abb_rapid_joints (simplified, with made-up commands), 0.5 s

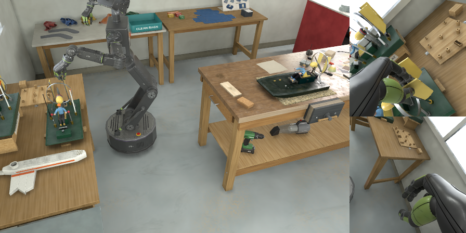R joints 54 109 -36 119 132 -72 -39, 302 -362 295, 0 0 -100, 58 82 0, 24, tips 15 28 124, 24 66 125, 6 66 125, -10 40 66, -22 39 60. L joints 90 103 -74 106 88 -70 12, 375 527 250, -1 -1 -100, -99 -13 1, 0, tips 14 -40 125, 23 -55 126, 6 -54 126, -10 -43 56, -22 -42 51. Torso joints 459. Base. Camera -189 2244 1231, -9 -78 -62, -99 11 1
T_ROB_R: MoveAbsJ [54.2,109.0,-35.9,118.8,132.5,-71.9,-39.0], v10, fine, tool0;
T_ROB_R: g_MoveTo 23.6;
T_ROB_R: Set_thumb [14.9,27.6,124.3];
T_ROB_R: Set_index [23.8,66.1,125.2];
T_ROB_R: Set_middle [6.5,66.4,125.3];
T_ROB_R: Set_ring [-9.7,40.4,66.3];
T_ROB_R: Set_little [-21.8,39.5,59.5];
T_ROB_L: MoveAbsJ [90.5,102.6,-73.6,106.4,88.0,-70.2,12.1], v10, fine, tool0;
T_ROB_L: g_MoveTo 0.0;
T_ROB_L: Set_thumb [14.4,-39.8,124.7];
T_ROB_L: Set_index [23.4,-55.1,125.9];
T_ROB_L: Set_middle [6.1,-53.6,125.6];
T_ROB_L: Set_ring [-9.9,-42.7,55.6];
T_ROB_L: Set_little [-21.8,-41.9,50.6];
Set_torso [459.5];
Set_base [0.0,0.0,0.0];

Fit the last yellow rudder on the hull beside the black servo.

T_ROB_R: g_MoveTo 23.8;
T_ROB_R: Set_thumb [15.0,27.4,124.3];
T_ROB_R: Set_ring [-9.7,40.4,66.4];
T_ROB_R: Set_little [-21.6,39.5,59.6];
T_ROB_L: MoveAbsJ [90.1,103.4,-74.5,107.0,88.0,-68.5,12.1], v10, fine, tool0;
T_ROB_L: Set_thumb [14.7,-51.9,120.7];
T_ROB_L: Set_index [22.3,-50.0,123.6];
T_ROB_L: Set_middle [5.7,-47.7,122.9];
T_ROB_L: Set_ring [-10.0,-42.9,55.3];
T_ROB_L: Set_little [-21.1,-41.0,51.2];
